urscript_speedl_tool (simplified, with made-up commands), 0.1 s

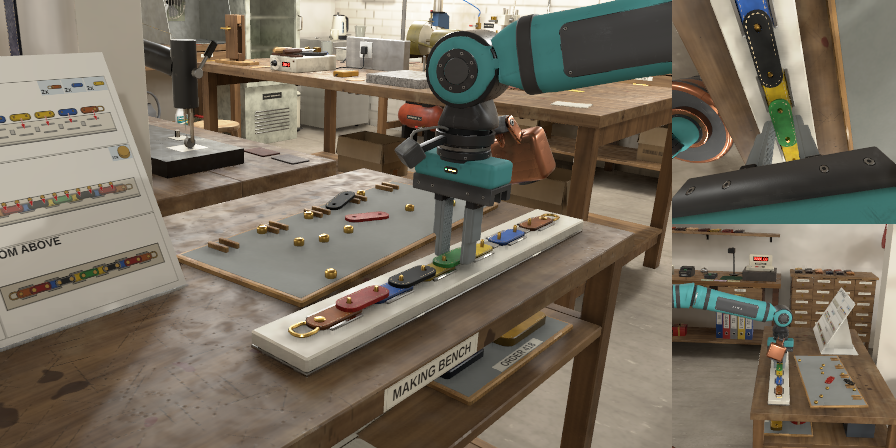R 157 295 786, 0 100 0, -73 0 69, 27. Camera 333, 1 32 95, 100 -2 0

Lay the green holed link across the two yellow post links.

speedl(in_tool([0.000, 0.000, 0.000, 0.00, 0.00, 0.00]), a=5)
rq_move(162)
